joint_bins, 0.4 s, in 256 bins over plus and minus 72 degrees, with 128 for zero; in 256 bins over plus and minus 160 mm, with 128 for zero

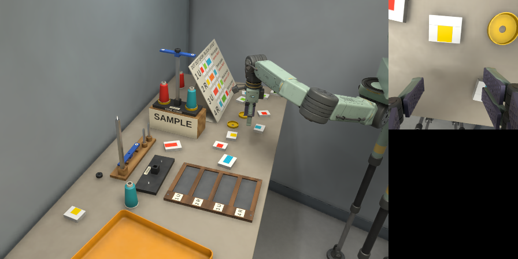R joints -54 108 85 110 71 89 -63, 681 -25 103, 0 1 -100, 11 -99 -1, 72. Torso joints 591. Base. Camera 595 1288 859, 20 -82 -54, -97 -26 3

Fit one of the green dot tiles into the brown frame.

150 127 128 125 129 130 150 153 128 128 128 128
